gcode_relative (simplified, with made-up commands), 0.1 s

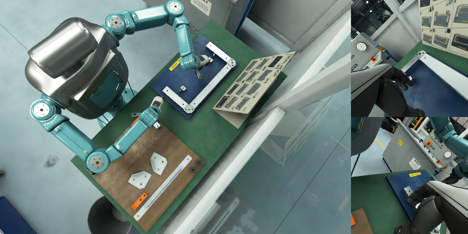R 398 78 107, 1 1 -100, -22 98 0, 58, tips 15 10 125, 21 83 125, 4 84 126. L 474 408 106, 1 1 -100, -18 -98 -1, 58, tips 15 -10 124, 21 -83 125, 4 -83 126. Base. Camera 646 -130 1201, -12 19 -97, 84 55 0

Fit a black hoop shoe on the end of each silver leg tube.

T1 G91 G1 X-1.9 Y-23.0 Z-0.1 A0.0 B0.0 C4.2 S58.7
T2 G91 G1 X0.9 Y-24.2 Z0.0 A-0.1 B0.1 C-0.1 S58.2
